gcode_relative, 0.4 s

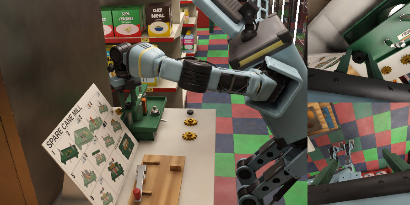R 293 -318 299, 0 0 -100, 0 -100 0, 110. L 598 302 155, -1 0 -100, -76 -65 1, 35. Base. Camera 247 1469 741, 19 -88 -44, -98 -18 -7

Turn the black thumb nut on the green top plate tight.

T2 G91 G1 X0.1 Y-0.2 Z0.1 A0.1 B0.0 C-11.2 S18.9
